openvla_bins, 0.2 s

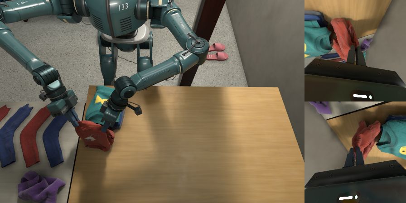R -304 84 713, 30 83 47, 12 -52 84, 6. L -187 105 705, -46 73 51, -11 52 -85, 5. Base. Camera 859, 2 -43 -90

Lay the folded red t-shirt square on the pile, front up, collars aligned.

129 118 133 128 128 128 12 129 118 133 129 128 129 0 128 128 128
